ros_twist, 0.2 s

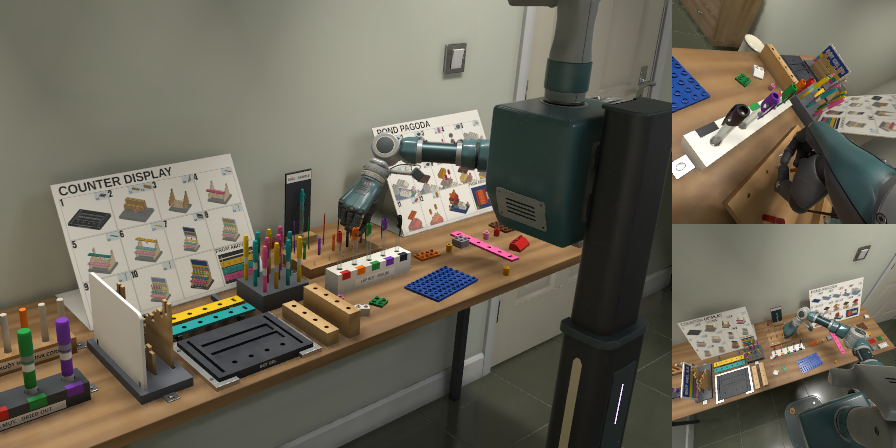R 575 -11 68, 11 3 -99, -30 95 -1, 0, tips 17 38 107, 19 52 108, 6 44 70, -10 41 63, -22 40 57. Base. Camera -709 1152 785, 71 -60 -37, -64 -77 4

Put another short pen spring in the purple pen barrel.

twist: {linear: {x: -0.074, y: 0.004, z: 0.186}, angular: {x: 0.05, y: 0.01, z: 0.00}}
gripper: {position: 0.000}
thumb: {thumb_x: 0.000, thumb_y: 0.000, thumb_z: 0.000}
index: {index_x: 0.000, index_y: 0.000, index_z: 0.000}
middle: {middle_x: 0.000, middle_y: 0.000, middle_z: 0.000}
ring: {ring_x: 0.000, ring_y: 0.000, ring_z: 0.000}
little: {little_x: 0.000, little_y: 0.000, little_z: 0.000}
cmd_vel: {linear: {x: 0.000, y: 0.000}, angular: {z: 0.00}}
